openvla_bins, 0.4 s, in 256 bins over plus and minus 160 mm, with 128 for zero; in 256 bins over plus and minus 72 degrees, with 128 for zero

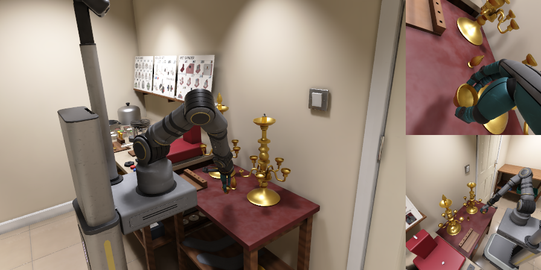R 103 231 1206, 7 95 31, 25 -31 92, 36, tips 13 15 104, 20 63 105, 5 64 105. Base. Camera 704, -6 -95 -31

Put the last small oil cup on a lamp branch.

163 66 150 129 141 130 68 128 128 128 128 128 128 128 127 127 128 128 128
